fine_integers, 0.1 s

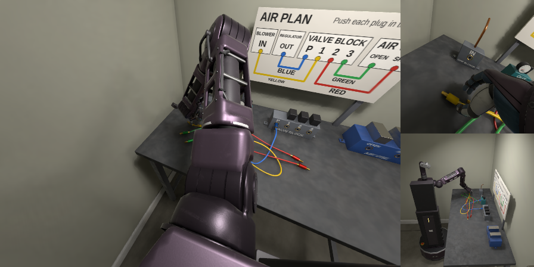R 280 -574 38, 22 -8 -97, -30 -95 1, 29, tips 13 18 104, 20 60 105, 5 60 105, -8 34 55, -18 33 50. Base. Head -71 48. Camera 76 -78 530, 22 -63 -74, -95 -32 0
27996,-57382,3839,30442,-4629,3499,2934,1257,1821,10428,2008,6019,10511,537,6012,10532,-827,3365,5514,-1783,3299,4983,0,0,0,-12406,8346

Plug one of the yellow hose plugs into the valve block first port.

28741,-57595,2775,30605,-4786,2449,2968,1248,1832,10428,2009,6003,10508,538,6006,10535,-849,3388,5440,-1728,3314,4931,11,-8,1,-12403,8346
